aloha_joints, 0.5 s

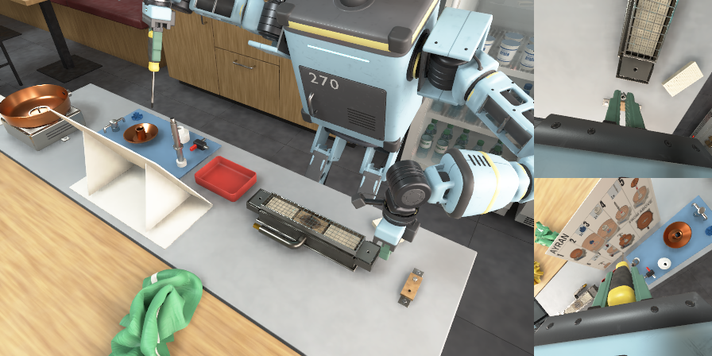R joints 145 83 -88 122 100 -101 -111, 394 -408 380, 33 1 -95, -46 -87 -17, 29. L joints 87 62 -75 118 -104 89 -36, 420 297 99, 0 0 -100, -100 1 0, 10. Torso joints 439. Base. Camera 1006 387 802, -60 -43 -67, -57 82 -1
[1.513, 1.081, -1.301, 2.067, -1.821, 1.550, -0.624, 0.09, 2.535, 1.449, -1.542, 2.125, 1.742, -1.770, -1.939, 0.26, 0.439, 0.000, 0.000, 0.000]

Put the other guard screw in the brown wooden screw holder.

[1.421, 1.223, -1.303, 1.948, -1.836, 1.406, -0.861, 0.00, 2.536, 1.449, -1.542, 2.125, 1.741, -1.771, -1.939, 0.00, 0.439, 0.000, 0.000, 0.000]
